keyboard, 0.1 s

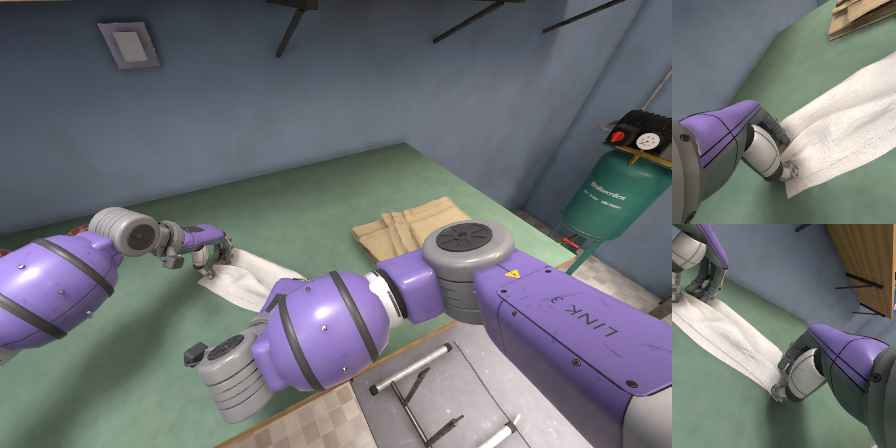R -83 471 276, 8 93 35, 23 -36 91, 24, tips 15 26 125, 21 65 125, 4 65 125, -13 63 121. L -268 481 393, 1 100 1, -42 2 -91, 35, tips 15 -20 125, 21 -68 126, 4 -72 125, -12 -64 122. Base. Head -5 42. Camera 497, 0 67 74, 100 0 0

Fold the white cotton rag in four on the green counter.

R> d1 w3 k2 e1 z3 thumb 0 0 -1 index 0 2 0 middle 0 1 0 ring 0 3 0 L> x2
